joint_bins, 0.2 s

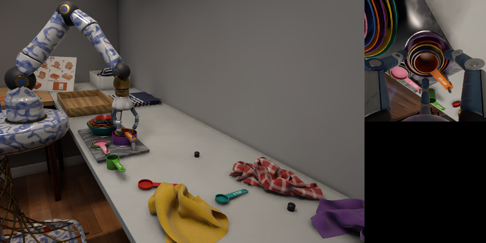R joints -4 33 -39 115 32 42 12, 426 -193 84, 1 0 -100, 39 -92 0, 80, tips 0 -47 147, 41 24 147, -42 24 147. Torso joints 578. Base. Camera 65 -1258 503, 50 80 -33, 85 -52 4

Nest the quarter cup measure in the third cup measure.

128 127 127 129 127 128 128 144 128 128 128 128 128 128 128 128 128 128 128 128 128
